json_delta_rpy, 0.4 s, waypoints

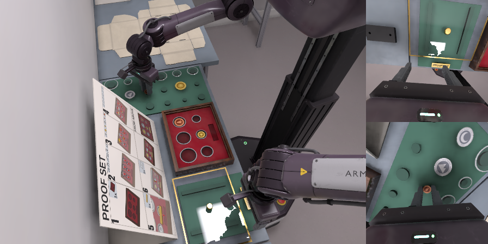R 433 -270 29, 0 0 -100, 49 -87 0, 21. L 314 308 99, 0 0 -100, -15 -99 0, 81. Base. Camera 562 462 822, -21 -55 -81, -93 37 -1

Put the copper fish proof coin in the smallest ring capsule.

{"right": {"position": {"x": -4.4, "y": 6.5, "z": 30.0}, "rotation": {"roll": 0.0, "pitch": -0.1, "yaw": -4.0}, "grip": 0.12}, "left": {"position": {"x": 0.1, "y": -0.2, "z": 0.0}, "rotation": {"roll": 0.0, "pitch": -0.1, "yaw": 0.0}}, "base": {"forward": 0.0, "left": 0.1, "turn_left": 0.0}}
